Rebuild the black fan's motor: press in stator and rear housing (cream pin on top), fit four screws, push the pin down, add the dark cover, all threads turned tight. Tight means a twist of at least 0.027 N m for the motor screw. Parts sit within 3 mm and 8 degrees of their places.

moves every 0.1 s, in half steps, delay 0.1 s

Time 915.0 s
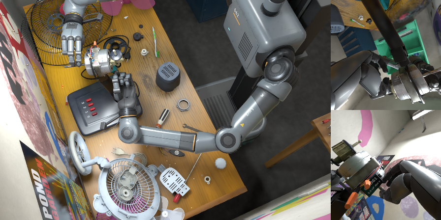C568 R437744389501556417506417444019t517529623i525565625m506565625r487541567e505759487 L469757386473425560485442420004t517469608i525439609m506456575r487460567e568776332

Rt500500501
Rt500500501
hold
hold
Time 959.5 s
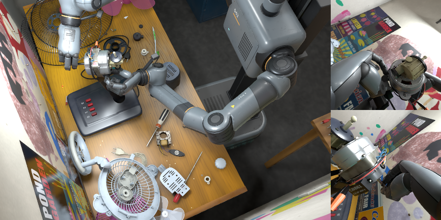C568 R432747389478595479502479402001t516538622i524554624m506555624r486543556e504734477 L459757382406470517511521597000t516462606i525447607m506456564r487458557e556752335

Lt500502500i500498500
Lt500503500i500497500
Lt501505500i501496500
hold
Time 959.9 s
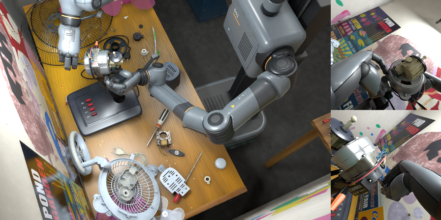C568 R432747389478595479502479402001t516538622i524554624m506555624r486543556e504733477 L459756382406470517511521597000t515465606i525444607m506456564r487459557e556752335

Li500497501m500500504r500501504
Lt501501501i500497501m500500506r500501505
Li500498501m500500506r500501506
Lm500500506r500500505
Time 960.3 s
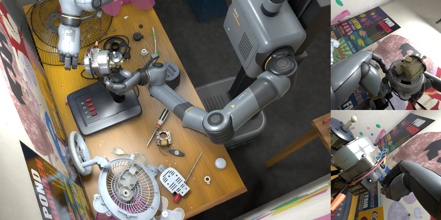C568 R432747389478595479502479402001t516538622i524554624m506555624r486543556e504734477 L459756382406470517511521597003t516468607i525440608m506456569r487460561e556752335

L502498501497500501500i500499501
L503498499486502501500
L503498499475504499500i500499501
L503498499472504500500
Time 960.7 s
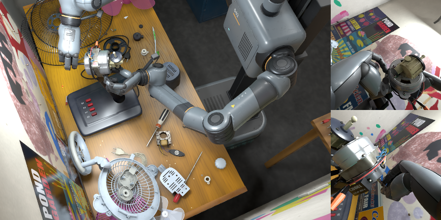C568 R432747389478595479502479402001t516538622i524554624m506555624r486543556e504734477 L459756382406471520512528595004t517468607i525439609m506456574r487460565e557750334

L503498499477502500500r500500501
R503498499 L503500499487502499500m500500501
hold
L502498501500500500500t501500500
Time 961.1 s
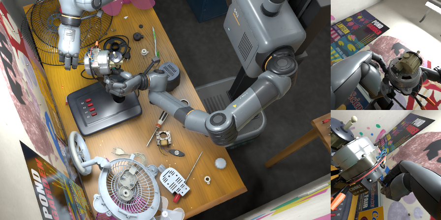C568 R432747389478595479502479402001t516538622i524554624m506555624r486543556e504734477 L459757382407475526514541590004t517468607i525439609m506456574r487460566e558748333

hold
hold
L501500498
hold
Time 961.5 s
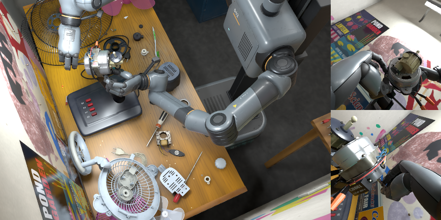C568 R432747389478595479502479402001t516538622i524554624m506555624r486543556e504734477 L459756383407475525514541590004t517468607i525439609m506456574r487460566e558748333

hold
L502498501
hold
hold
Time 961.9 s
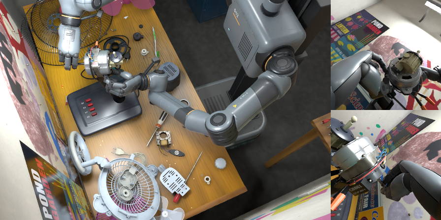C568 R432747389478595479502479402001t516538622i524554624m506555624r486543556e504734477 L459757383407475525514541590004t517468607i525439609m506456574r487460566e558748333

hold
hold
hold
hold
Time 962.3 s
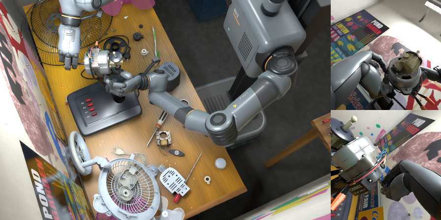C568 R432747389478595479502479402001t516538622i524554624m506555624r486543556e504734477 L459757383407475525514541590004t517468607i525439609m506456574r487460566e558748333

hold
hold
hold
hold
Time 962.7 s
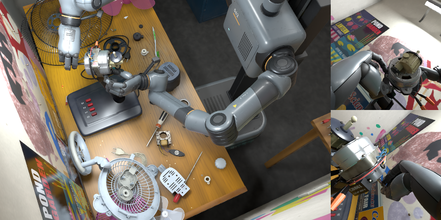C568 R432747389478595479502479402001t516538622i524554624m506555624r486543556e504734477 L459757383407475525514541590004t517468607i525439609m506456574r487460566e558748333

hold
hold
hold
hold
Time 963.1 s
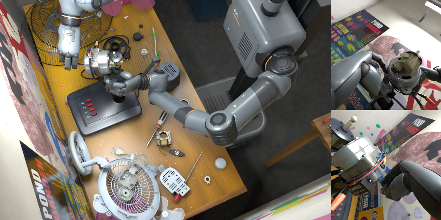C568 R432747389478595479502479402001t516538622i524554624m506555624r486543556e504734477 L459757383407475525514541590004t517468607i525439609m506456574r487460566e558748333

hold
hold
Rt505528487m500486493
hold
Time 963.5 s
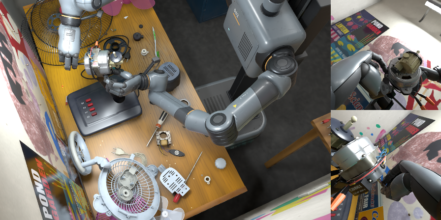C568 R432747389478595479502479402001t516538622i524554624m506555624r486543556e504734477 L459757383407475525514541590004t517468607i525439609m506456574r487460566e558748333

hold
hold
hold
hold
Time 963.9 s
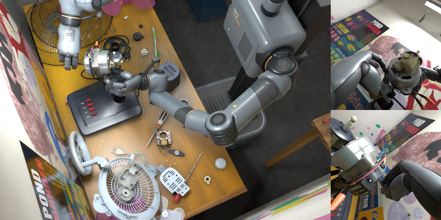C568 R432747389478595479502479402001t517538622i524554624m506555624r486543556e504734477 L459757383407475525514541590004t517468607i525439609m506456574r487460566e558748333

hold
hold
hold
hold
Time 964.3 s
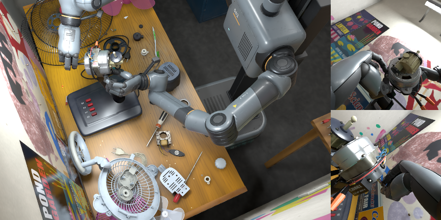C568 R432747389478595479502479402001t517538622i524554624m506555624r486543556e504734477 L459757383407475525514541590004t517468607i525439609m506456574r487460566e558748333

hold
hold
hold
hold
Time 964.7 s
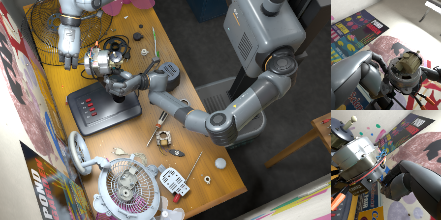C568 R432747389478595479502479402001t517538622i524554624m506555624r486543556e504734477 L459757383407475525514541590004t517468607i525439609m506456574r487460566e558748333

hold
hold
hold
hold
